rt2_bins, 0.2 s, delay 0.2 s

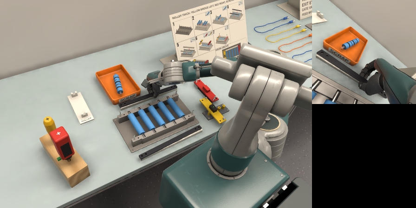R 548 -220 25, 0 0 -100, 99 -17 0, 12, tips 15 33 125, 24 60 126, 6 60 125, -10 40 65, -21 39 59. Base. Camera -61 294 865, 50 -43 -75, -61 -79 6

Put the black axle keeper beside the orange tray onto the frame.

0 128 128 142 128 128 128 255 128 128 128 128 127 127 128 128 128 128 128 127 128 129 126 128 128 128
